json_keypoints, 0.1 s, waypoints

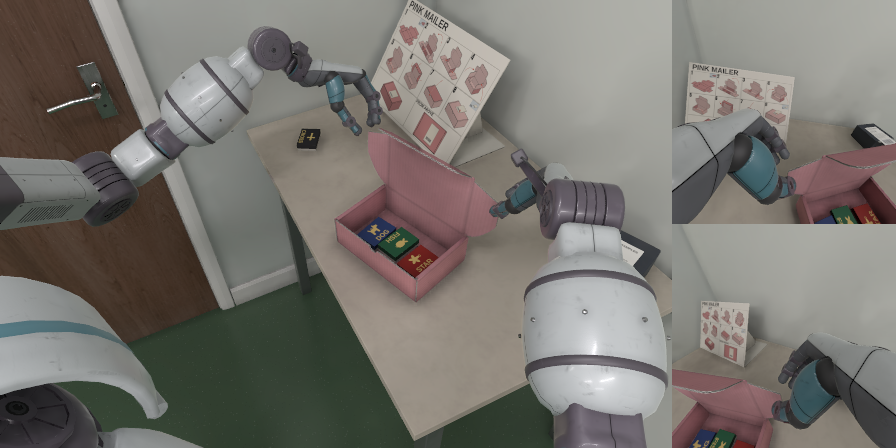R 794 -185 216, 2 62 -78, 100 -8 -4, 31, tips 22 32 153, 29 83 155, 6 84 154. L 819 183 213, -7 -61 -79, -100 5 4, 31, tips 22 -32 153, 29 -84 155, 6 -84 154. Base. Camera 150 -449 864, 45 52 -72, 70 -71 -7
{"right": {"points": [791.9, -260.0, 309.8, 768.7, -183.4, 216.8, 819.6, -187.5, 214.7], "thumb": [21.7, 32.0, 153.2], "index": [29.5, 83.2, 154.8], "middle": [5.6, 84.0, 154.4]}, "left": {"points": [826.9, 256.1, 308.0, 793.5, 184.0, 214.5, 844.6, 181.2, 212.4], "thumb": [21.6, -32.5, 153.3], "index": [29.4, -83.9, 154.7], "middle": [6.1, -84.3, 154.5]}, "base": [0.0, 0.0, 0.000]}

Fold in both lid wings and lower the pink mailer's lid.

{"right": {"points": [791.9, -243.8, 289.1, 772.5, -167.8, 195.7, 816.0, -171.6, 193.8], "thumb": [21.7, 34.0, 153.2], "index": [29.5, 79.2, 154.8], "middle": [5.6, 81.9, 153.6]}, "left": {"points": [823.5, 239.7, 287.3, 795.3, 167.6, 193.1, 838.2, 165.5, 191.7], "thumb": [21.5, -34.5, 153.3], "index": [29.4, -80.9, 154.7], "middle": [6.1, -82.2, 153.5]}, "base": [0.5, 0.0, 0.000]}
